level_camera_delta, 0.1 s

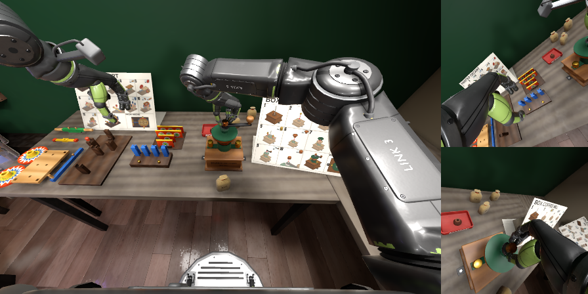R 17 334 450, 1 100 -1, 81 0 59, 23, tips 14 27 125, 24 64 125, 6 66 126, -10 41 57, -22 40 52. L -287 235 357, 0 100 0, -2 0 -100, 48, tips 15 -15 124, 24 -78 125, 7 -78 125, -10 -40 66, -21 -39 60. Base. Head 0 47. Camera 557, 0 73 69, 100 0 0

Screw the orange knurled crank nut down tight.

R499500500500469501508t500497500i500505500m500503500r500499505l501500504 L500500500500500500499t500500500i500500500m500500500r500500499l501500500 B500500500
